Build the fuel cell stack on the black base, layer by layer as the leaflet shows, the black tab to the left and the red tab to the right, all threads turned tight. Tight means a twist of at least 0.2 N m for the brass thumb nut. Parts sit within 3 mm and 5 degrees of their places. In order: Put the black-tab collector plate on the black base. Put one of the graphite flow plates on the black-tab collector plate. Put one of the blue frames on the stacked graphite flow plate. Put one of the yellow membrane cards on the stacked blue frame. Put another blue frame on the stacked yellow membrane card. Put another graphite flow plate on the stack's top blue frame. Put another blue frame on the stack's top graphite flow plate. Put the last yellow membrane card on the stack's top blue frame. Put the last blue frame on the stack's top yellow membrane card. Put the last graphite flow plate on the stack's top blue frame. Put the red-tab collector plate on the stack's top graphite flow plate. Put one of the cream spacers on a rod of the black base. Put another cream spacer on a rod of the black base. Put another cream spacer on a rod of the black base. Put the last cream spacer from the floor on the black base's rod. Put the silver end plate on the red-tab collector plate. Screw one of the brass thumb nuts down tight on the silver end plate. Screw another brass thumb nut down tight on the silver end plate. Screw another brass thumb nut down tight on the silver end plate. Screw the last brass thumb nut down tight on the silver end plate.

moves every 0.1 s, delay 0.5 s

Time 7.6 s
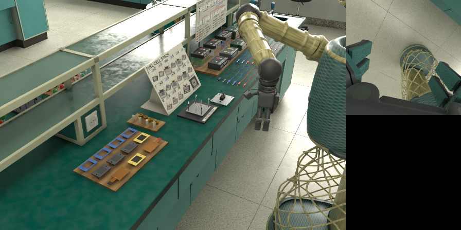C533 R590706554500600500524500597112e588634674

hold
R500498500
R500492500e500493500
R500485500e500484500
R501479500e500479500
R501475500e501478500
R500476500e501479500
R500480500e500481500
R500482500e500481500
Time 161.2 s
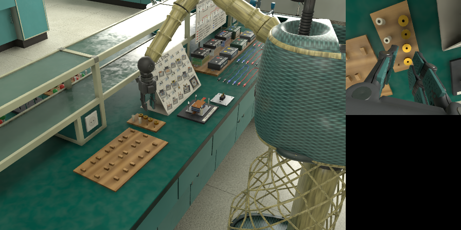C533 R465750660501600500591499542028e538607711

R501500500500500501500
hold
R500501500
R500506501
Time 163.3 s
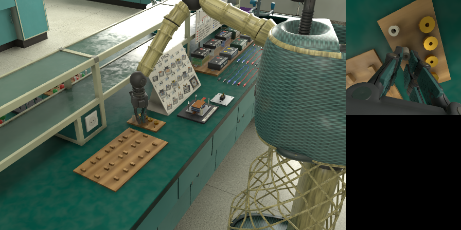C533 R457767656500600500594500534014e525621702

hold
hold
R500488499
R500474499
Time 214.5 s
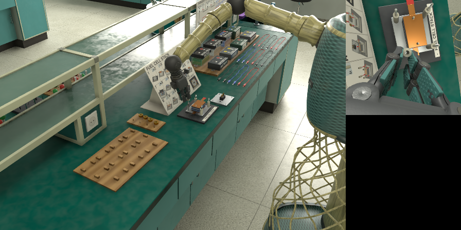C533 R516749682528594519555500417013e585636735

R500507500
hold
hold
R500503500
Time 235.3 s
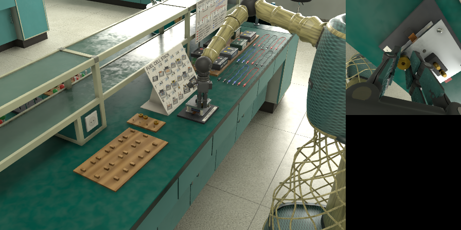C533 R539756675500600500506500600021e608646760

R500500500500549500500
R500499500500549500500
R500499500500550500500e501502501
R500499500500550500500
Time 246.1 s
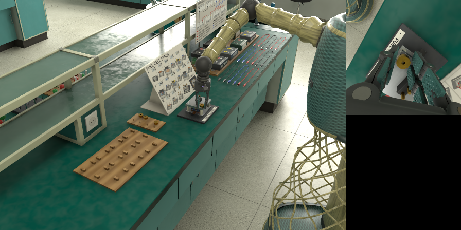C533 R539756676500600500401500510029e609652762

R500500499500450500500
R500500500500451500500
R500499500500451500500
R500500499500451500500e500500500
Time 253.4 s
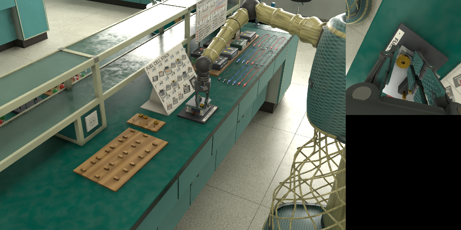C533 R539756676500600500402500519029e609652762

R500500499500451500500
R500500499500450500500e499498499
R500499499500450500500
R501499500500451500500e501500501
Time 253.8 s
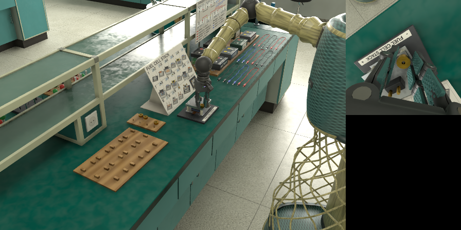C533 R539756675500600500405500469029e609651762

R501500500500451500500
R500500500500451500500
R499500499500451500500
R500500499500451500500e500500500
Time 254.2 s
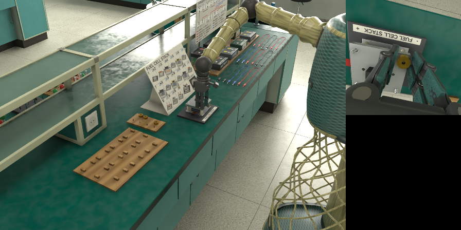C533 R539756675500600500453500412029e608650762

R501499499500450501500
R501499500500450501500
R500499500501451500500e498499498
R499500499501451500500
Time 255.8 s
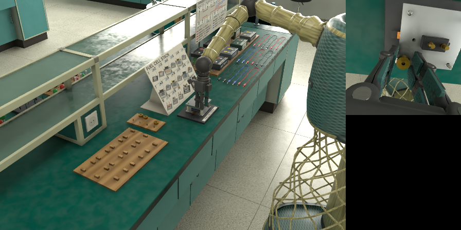C533 R539756675500600500555500583029e608647761

R500499500501480500500
R500499500500495500500
hold
R500500499500500500488
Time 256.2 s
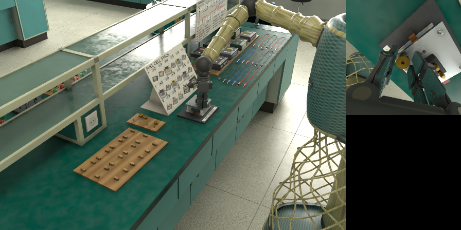C533 R539756676500600499483501599029e608646761

R500500499
hold
hold
R500499500500510500500e501503501
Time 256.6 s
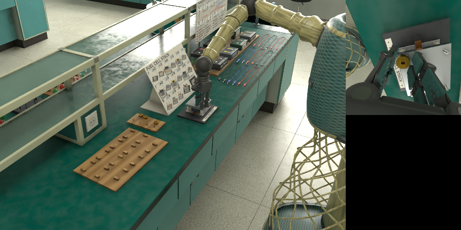C533 R539756676500600500448500586029e607645760

R500499500500530500495
R500499500500544500500
R500499500500549500500e500502500
R500499500500550500500
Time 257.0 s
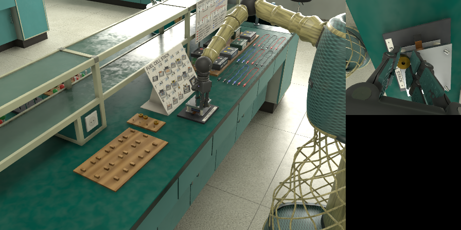C533 R539756675500600500448500585021e607646760

R500499500500550500500
R500499500500549500500e501502501
R500499500500549500500
R500499500500550500500
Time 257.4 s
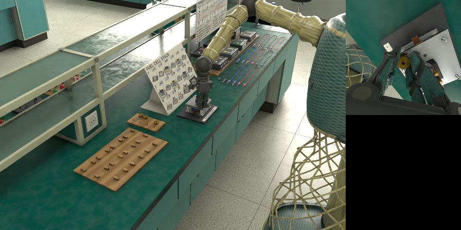C533 R539756675500600500485500599021e607646760

R500499500500549500500e500503500
R500499500500549500500
R500499500500549500500
R500499500500549500500e500502500
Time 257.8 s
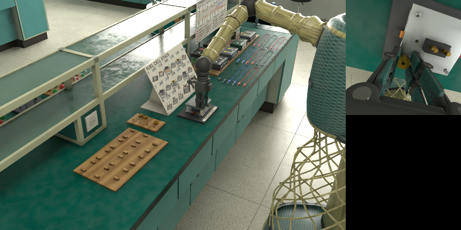C533 R539756675500600500558500582021e608647761

R500499500500550500500
R500499500500549500500
R500499500500549500500e501503501
R500499500500550500500
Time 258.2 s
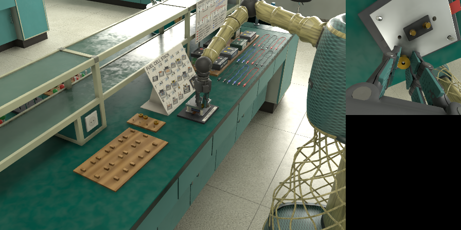C533 R539756675500600500598500519021e608648761

R500499500500549500500
R500499500500549500500e500502500
R500499500500550500500
R500499500500549500500
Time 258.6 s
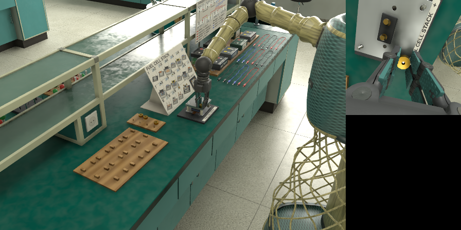C533 R539756675500600500584500447021e608648761

R500499500500549500500e501503501
R500499500500550500500
R500499500500550500500
R500499500500549500500e501502501
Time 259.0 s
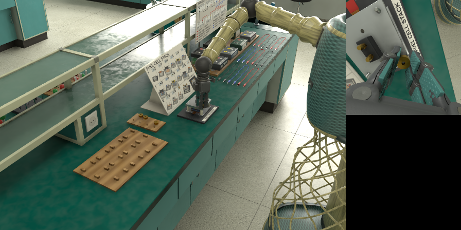C533 R539756675500600500524500403021e608649761

R500499500500549500500
R500499500500549500500
R500499500500549500500e501502501
R500499500500548500500
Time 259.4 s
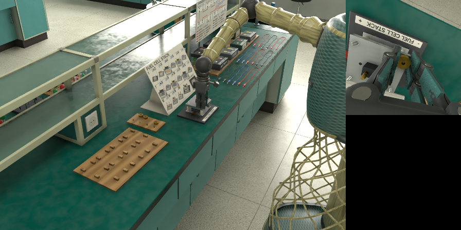C533 R539756675500600500450500413021e609650762

R500499500500533500500
hold
R500499500501502500500
hold
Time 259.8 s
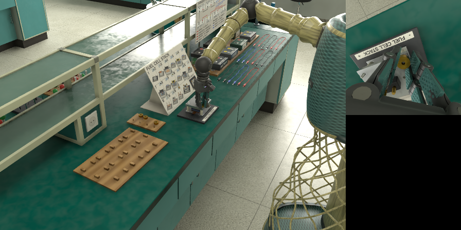C533 R539756675500600499404500471021e609651762

R500499500500500500500
R500499500500500500510
R500499500500500500508
hold
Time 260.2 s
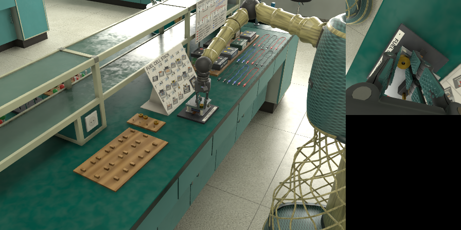C533 R539756675500600499402500519021e609651762

hold
R500499499500498500500
R500499499500482500500
R501500500500462500500e501501501
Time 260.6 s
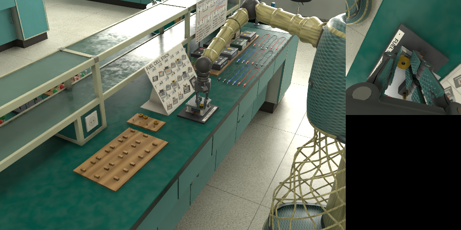C533 R539756675500600500402500520022e609651762

R501500500500451500500
R500500500500449500500
R500499499500449500500e500499500
R500499499500449500500
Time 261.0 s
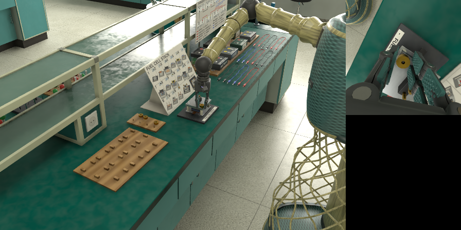C533 R539756676500600500402500518029e609651762

R500500499500449500500
R500500499500449500500
R500500500500449500500e501499501
R500499500500449501500
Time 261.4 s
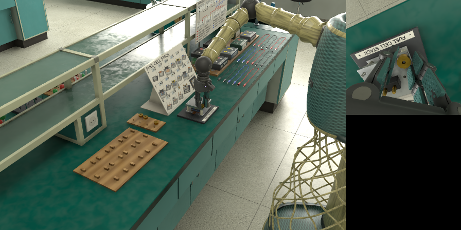C533 R539756676500600500412500453029e609651762

R501499500500450501500
R500500499501450500500e498499498
R500500499501449500500
R500499499500449500500
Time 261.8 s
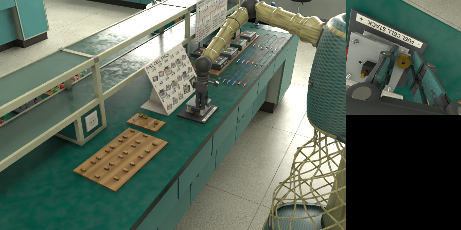C533 R539756675501600500471500404029e608649761

R500499500500449500500
R500500500500449500500e499500499
R500500499500449500500
R500500499500449500500
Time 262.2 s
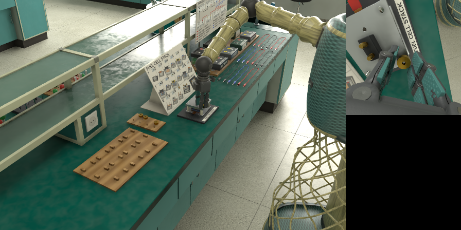C533 R539756676500600500547500412029e608649761

R500499499501449500500e498500498
R500499499501450500500
R501500500500450500500
R500500500500449500500
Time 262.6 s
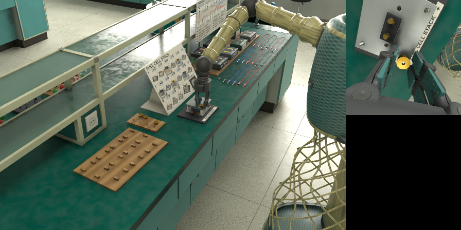C533 R539756676500600500596500471029e608648761

R500500500500449500500e499499499
R500499499500451500500
R500500499500467500500
R501500500501487500500
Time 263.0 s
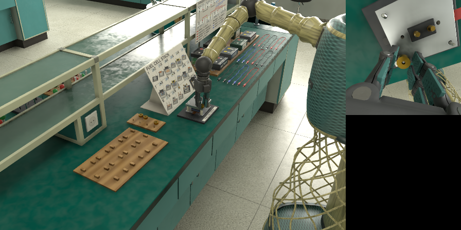C533 R539756675500600500588500547029e608647761

hold
R500499499500500500488
hold
hold
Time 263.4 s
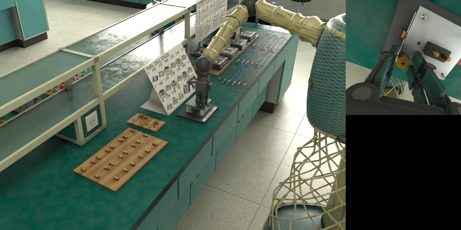C533 R539756676500600499530501595029e608646761

hold
R500500500500502500500
R500500500500518500500e500504500
R500500500500538500500
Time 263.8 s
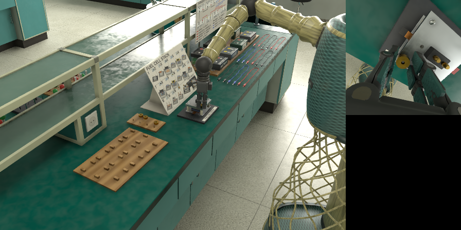C533 R539756676500600500519500598023e608646760

R500499500500548500500
R500499500500551500500e500503500
R500499500500551500500
R500499500500551500500
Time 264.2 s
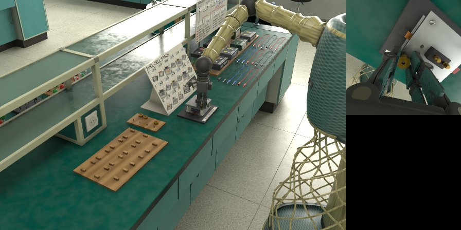C533 R539756675500600500524500597021e607646760

R500499500500551500500e500502500
R500499500500551500500
R500499500500551500500
R500499500500551500500e501503501
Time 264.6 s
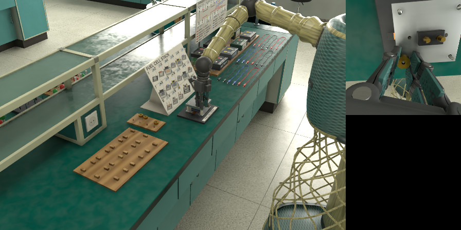C533 R539756675500600500583500556021e608647761

R500499500500551500500
R500499500500551500500
R500499500500551500500e500502500
R500499500500551500500
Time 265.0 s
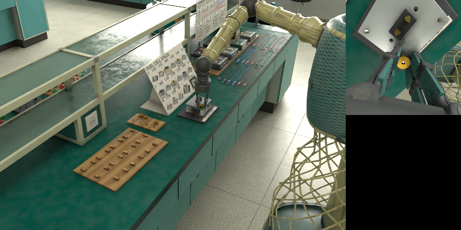C533 R539756675500600500598500481021e608648761

R500499500500551500500e500503500
R500499500500551500500
R500499500500550500500
R500499500500551500500e501503501
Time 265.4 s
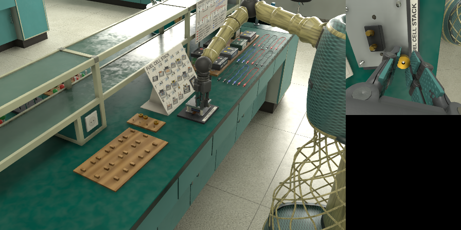C533 R539756675500600500556500417021e608648761

R500499500501551500500
R500499500501551500500
R500499500500551500500e502503502
R500499500500552500504
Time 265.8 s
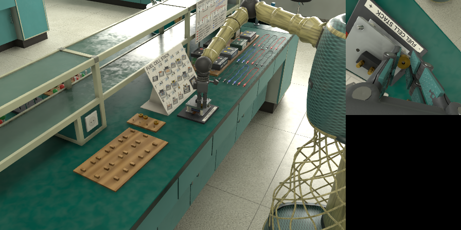C533 R539756675500600500481500402021e608650761

R500499500500552500500
R500499500500551500510e502503502
R500499500500535500506
R500500500500514500500
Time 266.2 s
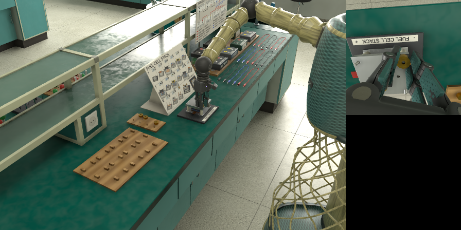C533 R539756675500600500418500443022e608650761

hold
hold
hold
hold
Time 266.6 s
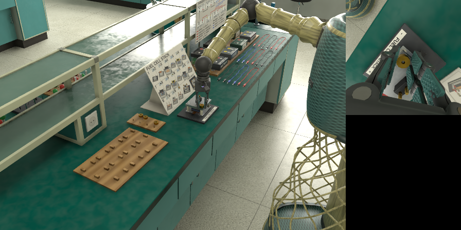C533 R539755675500600499401500514033e609652762

hold
R501500499
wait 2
R500486499
R498474498500497500500
R489474496501482500500
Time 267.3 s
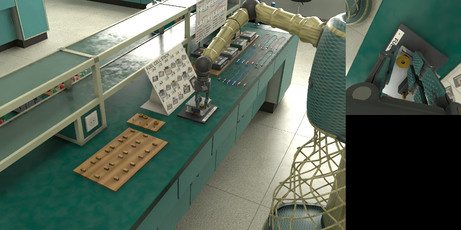C533 R539756676500600499402500520030e609652762

R478482493501467500500
R472491490500460500500e483498486
R470497490500457500500e481501484
R471499491500456500500e481503484
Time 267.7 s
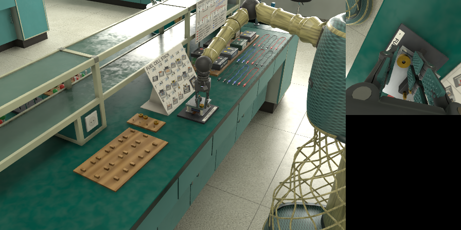C533 R539754675500600499402500520030e610651763

R472498491500456500500
R472500490500456500500
R471500490500456501503
R471499491500456501500
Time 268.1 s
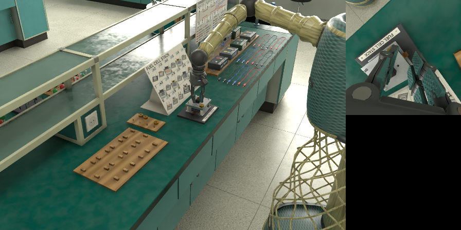C533 R531745673500600500403500477030e605647759

R472499491500456501500e484505483
R472500490500456501500e484508483
R471500491500456500500e484509482
R471500491500456501500
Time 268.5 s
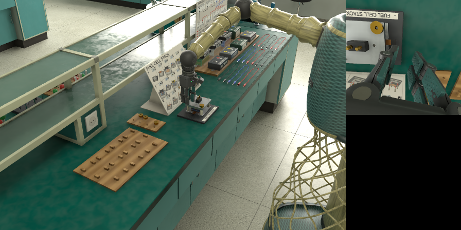C533 R518745669501600500439501421030e596648751

R472501490500456501500
R471501490500456501500
R471504490500456501500
R472507491500456501500
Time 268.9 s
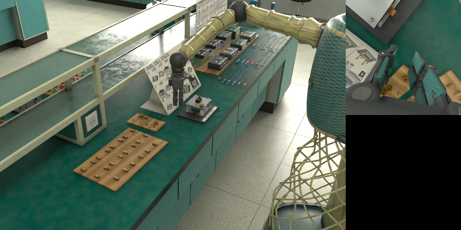C533 R505745665501600500502500400033e589650743

R473512491500458500500
R477524493500464500500
R482535494500473501500
R491536497500485501500
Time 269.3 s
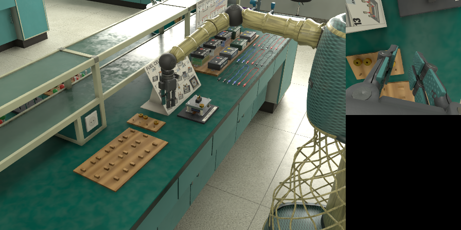C533 R492746661500600500564500423033e581653733

R497528499
R500514500
R501504500
R501500500501500501500
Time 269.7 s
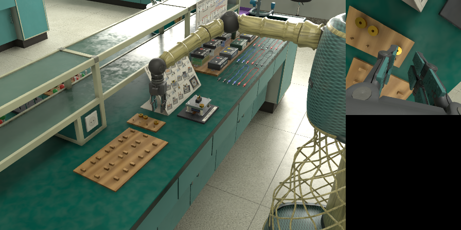C533 R480752657501600500597499476033e574659723

hold
hold
R500507500
R499514499e500513498
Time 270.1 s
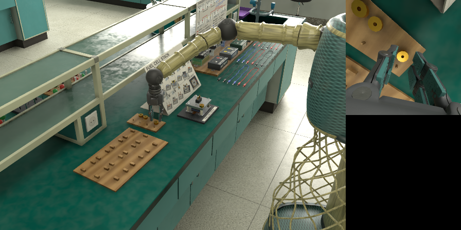C533 R477764656501600500599499489033e572666718

R499516499e501513498
R499513499e500507497
R500508499
R501504499
